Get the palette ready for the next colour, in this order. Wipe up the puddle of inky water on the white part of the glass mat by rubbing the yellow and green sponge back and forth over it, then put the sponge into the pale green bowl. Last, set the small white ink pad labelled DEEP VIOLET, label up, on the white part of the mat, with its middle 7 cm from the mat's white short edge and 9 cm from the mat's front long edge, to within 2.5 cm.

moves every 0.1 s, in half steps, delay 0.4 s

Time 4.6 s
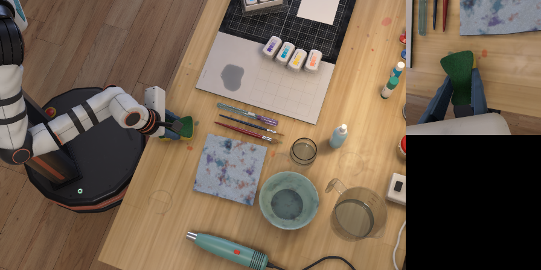C570 R454831363545589502503500400042e368772337

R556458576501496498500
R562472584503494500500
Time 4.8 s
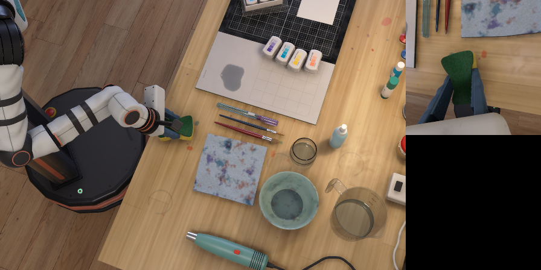C570 R455828363545589502503500400042e368771335

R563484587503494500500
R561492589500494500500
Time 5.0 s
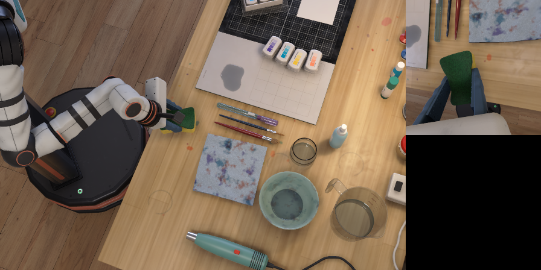C570 R458822367546589502504501400048e371772336

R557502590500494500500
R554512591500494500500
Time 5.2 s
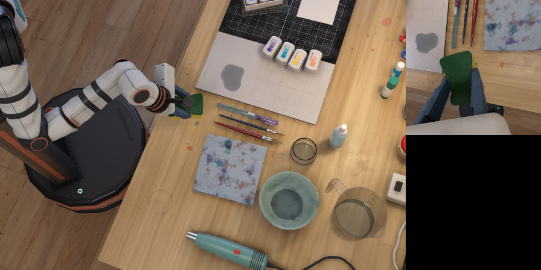C570 R465818376546589504505502400048e375779347

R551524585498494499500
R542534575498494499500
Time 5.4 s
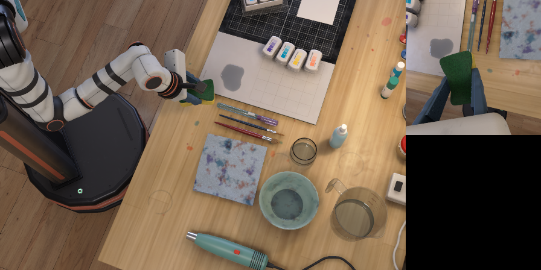C570 R470816383546589505507502400048e382782362

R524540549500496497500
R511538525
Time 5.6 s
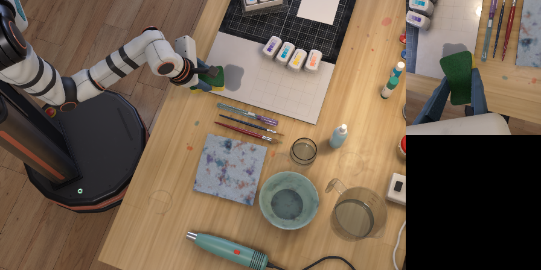C570 R478817395545589506510502400048e388783375

R501522508
hold
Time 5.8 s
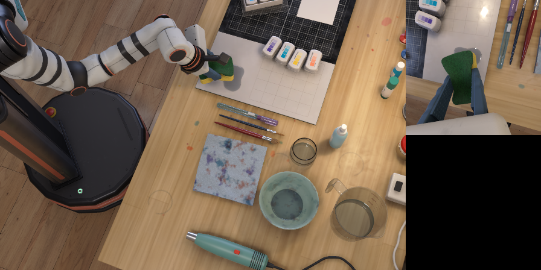C570 R484820405544590506512500401042e394780384

R497502497
hold
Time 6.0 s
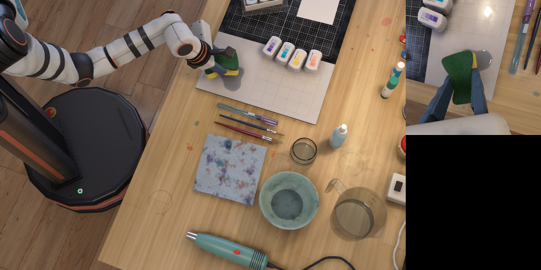C570 R487825409544589506513500401042e397778389

R498504499498498499500
R498516499
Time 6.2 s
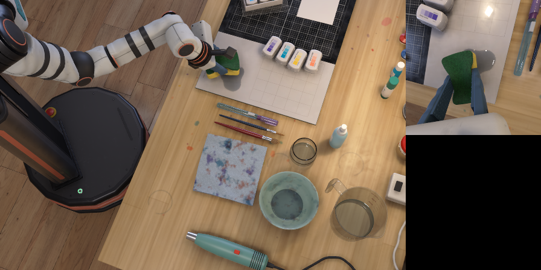C570 R487826410545589506513500401042e398778390

R504524498
R519518493
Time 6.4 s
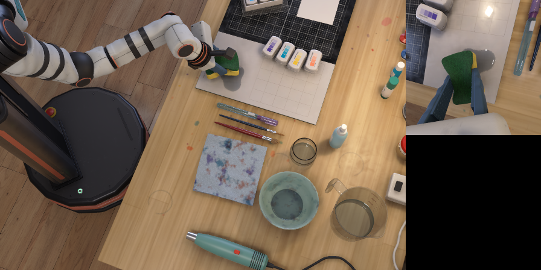C570 R487827410545589506513500401042e397778389

R537508487
R560506482
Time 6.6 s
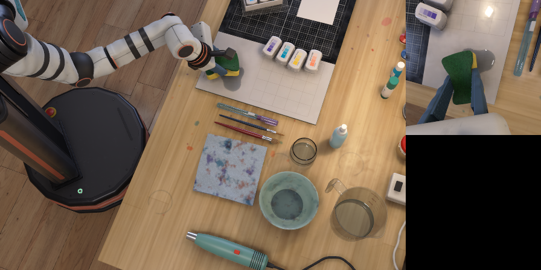C570 R487827410545589506514500401042e397778389

R570504476
R558502475
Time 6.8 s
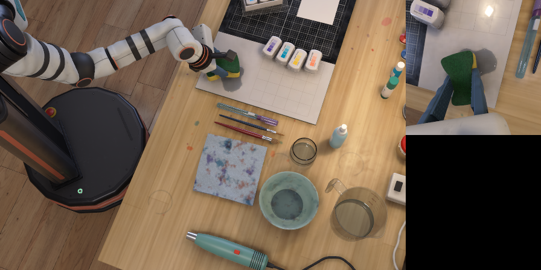C570 R488830409545589506514500401042e398778389

R534502482
R497500495
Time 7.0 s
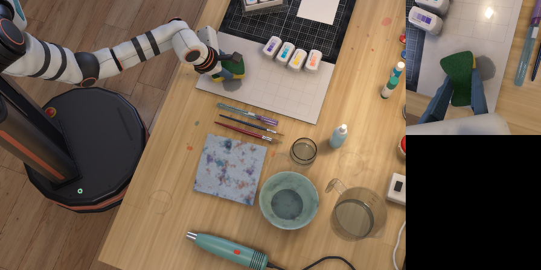C570 R493830408545589506514500401042e402777388

R464502506
R435504515
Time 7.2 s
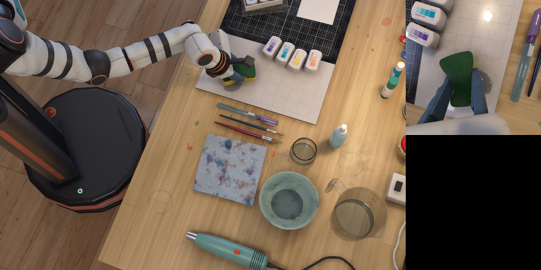C570 R501830405545589506514500401042e409773388

R422502521
R432502516
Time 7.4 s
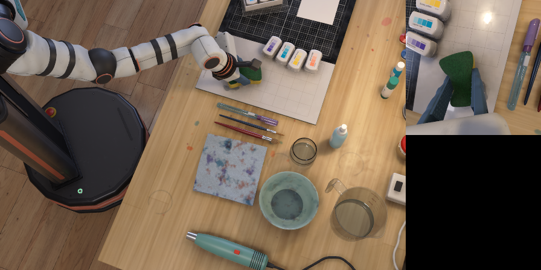C570 R503830403545589507514500401042e413770387

R457504508
R495506496
